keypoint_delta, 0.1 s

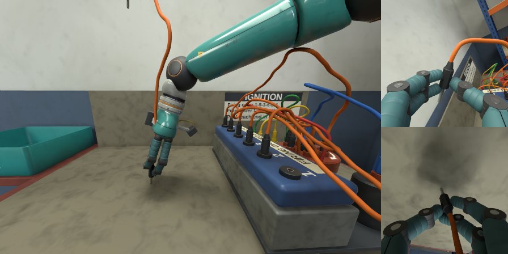R -101 170 291, -35 93 -6, 34 7 -94, 0, tips 0 -10 144, 12 16 147, -12 -2 142. L -160 -256 375, 85 1 52, 43 56 -71, 8, tips 0 15 145, 12 -10 146, -12 -11 146. Base. Head -4 13. Camera 1070, 0 23 97, 100 0 0

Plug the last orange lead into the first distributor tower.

R500500500498500505502501496t500497499i500503499m500503500 L500500500496495506504505494t500486494i500509496m500510496 B500500500
